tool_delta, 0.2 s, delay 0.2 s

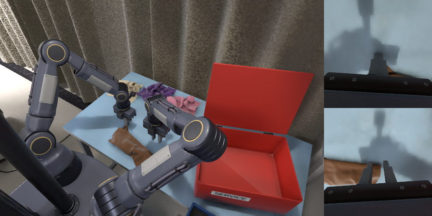R -24 781 560, 0 100 0, 85 0 -53, 24. L -189 854 716, 0 100 -1, 84 -1 -54, 0. Base. Camera 868, 0 72 70, 100 0 0

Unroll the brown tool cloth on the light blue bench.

R500500500 L511499502500500500504 B500500500
